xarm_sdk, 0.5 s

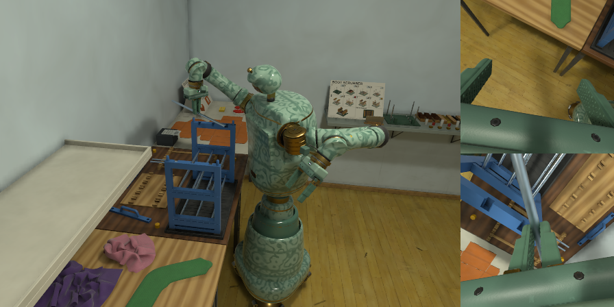R 407 -144 418, 0 -1 -100, 94 35 -1, 10. L 244 526 343, 63 0 -78, -18 -97 -15, 110. Base. Camera 819 1394 1004, -32 -83 -46, -94 35 2
right.set_servo_cartesian([407.1, -143.5, 418.3, -179.6, 0.7, 110.4])
right.set_gripper_position(76)
left.set_servo_cartesian([243.5, 526.1, 342.9, -169.1, -37.8, -17.2])
left.set_gripper_position(850)
base.move(0.0, 0.0, 0.0)

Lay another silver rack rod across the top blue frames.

right.set_servo_cartesian([387.5, -49.2, 407.1, -180.2, 0.2, 88.8])
right.set_gripper_position(0)
left.set_servo_cartesian([243.1, 526.2, 342.5, -169.1, -37.8, -17.2])
base.move(-0.1, -0.2, 0.0)
